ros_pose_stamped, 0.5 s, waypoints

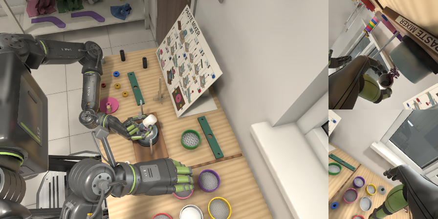R 420 -278 322, 19 0 -98, 98 0 19, 96, tips 15 -12 123, 21 106 124, 4 106 125, -13 107 122, -28 104 102. L 427 -7 131, 98 14 14, -14 99 2, 33, tips 15 -24 125, 24 -71 126, 7 -71 125, -10 -43 56, -22 -42 51. Base. Camera 366 -435 916, 15 51 -85, 97 -26 2
right_pose: {position: {x: 0.4199, y: -0.2778, z: 0.3216}, orientation: {x: 0.703, y: 0.705, z: 0.068, w: 0.069}}
right_gripper: {position: 0.0960}
right_thumb: {thumb_x: 0.0150, thumb_y: -0.0121, thumb_z: 0.1231}
right_index: {index_x: 0.0211, index_y: 0.1057, index_z: 0.1242}
right_middle: {middle_x: 0.0040, middle_y: 0.1064, middle_z: 0.1253}
right_ring: {ring_x: -0.0125, ring_y: 0.1067, ring_z: 0.1216}
right_little: {little_x: -0.0282, little_y: 0.1044, little_z: 0.1022}
left_pose: {position: {x: 0.4269, y: -0.0074, z: 0.1310}, orientation: {x: -0.040, y: 0.656, z: 0.061, w: 0.752}}
left_gripper: {position: 0.0327}
left_thumb: {thumb_x: 0.0154, thumb_y: -0.0236, thumb_z: 0.1247}
left_index: {index_x: 0.0241, index_y: -0.0714, index_z: 0.1256}
left_middle: {middle_x: 0.0066, middle_y: -0.0711, middle_z: 0.1249}
left_ring: {ring_x: -0.0100, ring_y: -0.0427, ring_z: 0.0562}
left_little: {little_x: -0.0221, little_y: -0.0421, little_z: 0.0506}
base: {forward: 0.0000, left: 0.0000, turn_left: 0.000}

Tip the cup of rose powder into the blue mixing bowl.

right_pose: {position: {x: 0.4200, y: -0.2780, z: 0.3215}, orientation: {x: 0.703, y: 0.704, z: 0.067, w: 0.069}}
right_thumb: {thumb_x: 0.0149, thumb_y: -0.0120, thumb_z: 0.1231}
right_index: {index_x: 0.0211, index_y: 0.1056, index_z: 0.1243}
right_ring: {ring_x: -0.0126, ring_y: 0.1067, ring_z: 0.1216}
right_little: {little_x: -0.0282, little_y: 0.1043, little_z: 0.1022}
left_pose: {position: {x: 0.4244, y: -0.0074, z: 0.1501}, orientation: {x: -0.034, y: 0.605, z: 0.065, w: 0.793}}
left_gripper: {position: 0.0176}
left_thumb: {thumb_x: 0.0167, thumb_y: -0.0376, thumb_z: 0.1216}
left_index: {index_x: 0.0223, index_y: -0.0645, index_z: 0.1240}
left_middle: {middle_x: 0.0062, middle_y: -0.0660, middle_z: 0.1228}
left_ring: {ring_x: -0.0101, ring_y: -0.0430, ring_z: 0.0561}
left_little: {little_x: -0.0214, little_y: -0.0413, little_z: 0.0509}
